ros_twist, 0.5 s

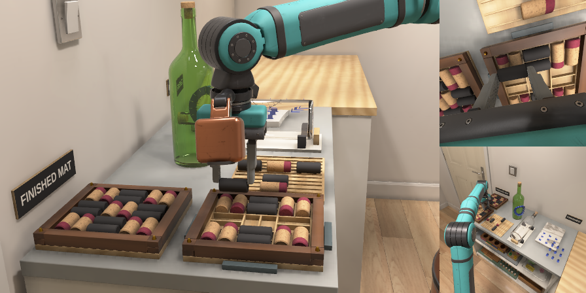R 647 639 79, 0 -1 -100, -98 -21 0, 49. Camera 338 1398 405, 38 -87 -32, -92 -39 -3

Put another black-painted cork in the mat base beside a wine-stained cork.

twist: {linear: {x: -0.012, y: 0.094, z: -0.006}, angular: {x: 0.00, y: 0.00, z: 0.00}}
gripper: {position: 0.039}
